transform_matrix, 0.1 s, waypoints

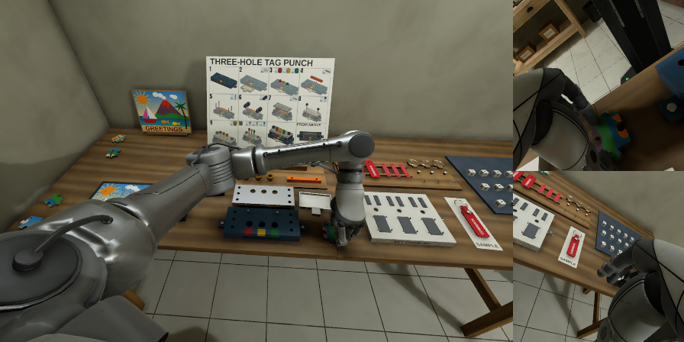R 479 -428 1049, 0 0 -100, 99 14 0, 104, tips 9 -10 133, 25 112 135, 7 113 135, -11 113 131. L 535 12 848, -1 0 -100, 90 43 0, 20, tips 15 -25 122, 17 -75 123, 7 -47 78, -11 -44 70. Base. Head 28 42. Camera 129 37 1384, 66 35 -67, 47 -88 0
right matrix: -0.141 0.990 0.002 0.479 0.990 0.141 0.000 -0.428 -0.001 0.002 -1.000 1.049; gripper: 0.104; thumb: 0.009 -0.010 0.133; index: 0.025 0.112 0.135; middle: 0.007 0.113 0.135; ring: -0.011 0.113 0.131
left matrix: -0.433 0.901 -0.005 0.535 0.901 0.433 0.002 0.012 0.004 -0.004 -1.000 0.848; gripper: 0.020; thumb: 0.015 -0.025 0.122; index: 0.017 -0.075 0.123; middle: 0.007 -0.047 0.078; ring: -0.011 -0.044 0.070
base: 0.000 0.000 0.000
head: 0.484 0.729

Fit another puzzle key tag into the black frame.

right matrix: -0.142 0.990 0.005 0.479 0.990 0.142 -0.002 -0.429 -0.003 0.004 -1.000 1.048
left matrix: -0.433 0.901 -0.005 0.535 0.901 0.433 0.002 0.013 0.004 -0.003 -1.000 0.869; gripper: 0.005; thumb: 0.015 -0.031 0.121; index: 0.019 -0.067 0.122; middle: 0.007 -0.047 0.074; ring: -0.011 -0.044 0.066
head: 0.481 0.730
